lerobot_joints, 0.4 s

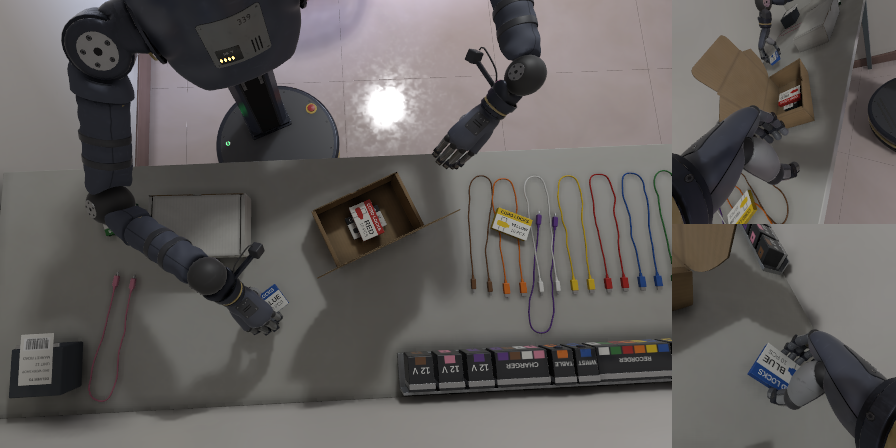R joints 41 35 -38 96 40 -74 19, 611 -193 862, 0 1 -100, 96 29 1, 55, tips 16 13 124, 21 84 125, 4 82 125, -12 82 121, -27 80 109. L joints 41 82 -44 103 119 -64 -60, 449 356 937, 3 -8 -100, -36 93 -9, 47, tips 15 -16 124, 21 -77 125, 4 -77 125, -13 -78 122, -27 -80 109. Torso joints 665. Base. Camera 614 -19 1778, -12 7 -99, 41 91 1
{"right_j1.pos": 41.5, "right_j2.pos": 34.6, "right_j3.pos": -37.8, "right_j4.pos": 96.1, "right_j5.pos": 39.7, "right_j6.pos": -73.6, "right_j7.pos": 19.4, "right_grip.pos": 57, "right_thumb_x.pos": 15.8, "right_thumb_y.pos": 13.0, "right_thumb_z.pos": 124.3, "right_index_x.pos": 20.9, "right_index_y.pos": 83.5, "right_index_z.pos": 125.4, "right_middle_x.pos": 3.7, "right_middle_y.pos": 82.4, "right_middle_z.pos": 125.1, "right_ring_x.pos": -12.3, "right_ring_y.pos": 81.8, "right_ring_z.pos": 121.3, "right_little_x.pos": -27.1, "right_little_y.pos": 79.5, "right_little_z.pos": 109.5, "left_j1.pos": 41.0, "left_j2.pos": 82.4, "left_j3.pos": -43.8, "left_j4.pos": 102.6, "left_j5.pos": 119.4, "left_j6.pos": -64.1, "left_j7.pos": -59.8, "left_grip.pos": 49, "left_thumb_x.pos": 15.4, "left_thumb_y.pos": -15.8, "left_thumb_z.pos": 124.4, "left_index_x.pos": 20.7, "left_index_y.pos": -77.3, "left_index_z.pos": 125.2, "left_middle_x.pos": 3.8, "left_middle_y.pos": -77.4, "left_middle_z.pos": 125.3, "left_ring_x.pos": -12.6, "left_ring_y.pos": -78.4, "left_ring_z.pos": 121.7, "left_little_x.pos": -27.4, "left_little_y.pos": -79.9, "left_little_z.pos": 108.9, "t1.pos": 664.7, "forward.pos": 0.0, "left.pos": 0.0, "turn_left.pos": 0.0}

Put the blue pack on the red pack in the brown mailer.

{"right_j1.pos": 43.5, "right_j2.pos": 34.0, "right_j3.pos": -37.5, "right_j4.pos": 110.5, "right_j5.pos": 37.7, "right_j6.pos": -87.8, "right_j7.pos": 31.2, "right_grip.pos": 42, "right_thumb_x.pos": 14.9, "right_thumb_y.pos": 24.5, "right_thumb_z.pos": 123.2, "right_index_x.pos": 20.9, "right_index_y.pos": 78.5, "right_index_z.pos": 125.2, "right_middle_x.pos": 3.9, "right_middle_y.pos": 77.1, "right_middle_z.pos": 124.3, "right_ring_x.pos": -12.0, "right_ring_y.pos": 79.8, "right_ring_z.pos": 121.1, "right_little_x.pos": -27.1, "right_little_y.pos": 79.4, "right_little_z.pos": 109.5, "left_j1.pos": 41.0, "left_j2.pos": 82.5, "left_j3.pos": -43.8, "left_j4.pos": 102.5, "left_j5.pos": 119.5, "left_j6.pos": -64.1, "left_j7.pos": -59.9, "left_grip.pos": 48, "left_thumb_x.pos": 15.5, "left_thumb_y.pos": -15.6, "left_thumb_z.pos": 124.4, "left_index_x.pos": 20.6, "left_index_y.pos": -77.4, "left_index_z.pos": 125.2, "left_middle_x.pos": 3.8, "left_middle_y.pos": -77.5, "left_middle_z.pos": 125.2, "left_ring_x.pos": -12.6, "left_ring_y.pos": -78.5, "left_ring_z.pos": 121.6, "left_little_x.pos": -27.4, "left_little_y.pos": -79.7, "left_little_z.pos": 108.9, "t1.pos": 664.6, "forward.pos": -0.1, "left.pos": 0.0, "turn_left.pos": 0.0}
